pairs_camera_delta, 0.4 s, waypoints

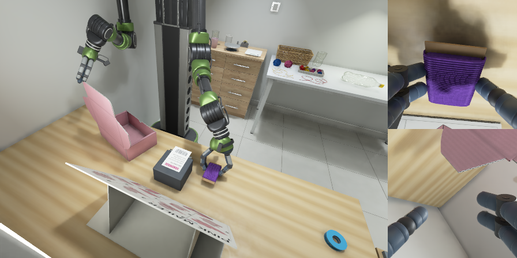R -498 -223 777, -27 96 -12, 61 7 -79, 52, tips 0 -35 145, 12 34 146, -12 34 147. L 80 164 716, -24 91 35, 90 34 -26, 50, tips 0 33 144, 12 -34 146, -12 -34 146. Base. Camera 619, 7 -76 -64

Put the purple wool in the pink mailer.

R: position x=-1 y=+0 z=+1 rotation rx=+0.3 ry=+0.0 rz=+0.0 grip=+1 thumb thumb_x=+0 thumb_y=-1 thumb_z=+0 index index_x=+0 index_y=+1 index_z=+0 middle middle_x=+0 middle_y=+1 middle_z=+0 | L: position x=+6 y=-36 z=-20 rotation rx=+0.2 ry=+0.0 rz=-0.3 grip=-15 thumb thumb_x=+0 thumb_y=-20 thumb_z=-5 index index_x=+0 index_y=+20 index_z=-4 middle middle_x=+0 middle_y=+19 middle_z=-4 | base forward=+0 left=+0 turn_left=+0.0
